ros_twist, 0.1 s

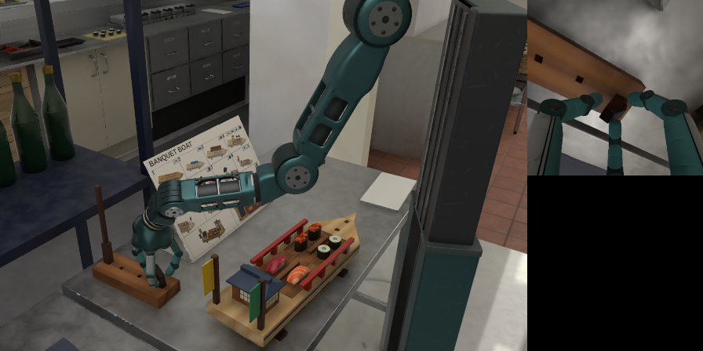R 525 64 66, -1 0 -100, -92 38 1, 40, tips 0 -28 152, 24 14 153, -24 14 152. Base. Camera 165 970 831, 11 -88 -46, -99 -13 2

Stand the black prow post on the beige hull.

twist: {linear: {x: 0.002, y: 0.000, z: -0.016}, angular: {x: 0.00, y: 0.00, z: 0.00}}
gripper: {position: 0.039}
thumb: {thumb_x: 0.000, thumb_y: 0.000, thumb_z: 0.000}
index: {index_x: 0.000, index_y: 0.000, index_z: 0.000}
middle: {middle_x: 0.000, middle_y: 0.000, middle_z: 0.000}
cmd_vel: {linear: {x: 0.000, y: 0.000}, angular: {z: 0.00}}
